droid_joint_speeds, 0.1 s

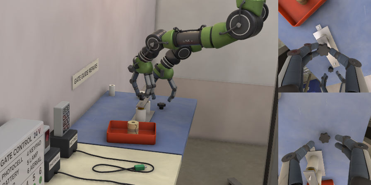R joints -17 -11 78 -23 -31 -147, 407 -143 55, 0 0 -100, -100 1 0, 54, tips 0 -36 145, 12 35 146, -12 35 146. L joints -21 -3 83 11 -41 163, 465 57 121, 0 0 -100, 84 -54 0, 24, tips 0 20 143, 12 -22 146, -12 -21 146. Torso joints 839. Base. Camera 161 1812 633, 17 -95 -27, -98 -19 4

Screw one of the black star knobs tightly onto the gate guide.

[0.01, 0.07, -0.19, -0.07, 0.11, 0.08, 0.58, 0.000, 0.016, 0.000, 0.000, -0.017, 0.000, 0.000, -0.017, 0.000, 0.01, 0.04, -0.16, -0.01, 0.12, 0.02, 0.92, 0.000, 0.000, 0.000, 0.000, 0.000, 0.000, 0.000, 0.000, 0.000, 0.000, 0.000, 0.000, 0.00]
